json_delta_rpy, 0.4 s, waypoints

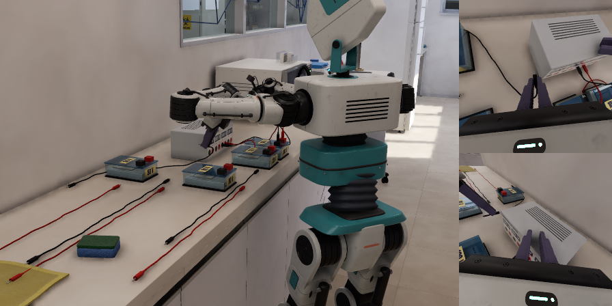R 616 190 1055, 5 87 -50, 100 -6 0, 20. L 443 330 1011, 57 7 -82, 48 -84 26, 10. Base. Camera -1421 1137 1538, 87 -42 -27, -43 -90 1

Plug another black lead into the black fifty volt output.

{"right": {"position": {"x": -1.8, "y": 2.2, "z": 0.3}}, "left": {"position": {"x": 0.4, "y": -41.9, "z": 2.0}, "rotation": {"roll": -3.5, "pitch": 0.3, "yaw": 10.8}, "grip": 0.00}, "base": {"forward": 0.2, "left": 0.2, "turn_left": 0.0}}
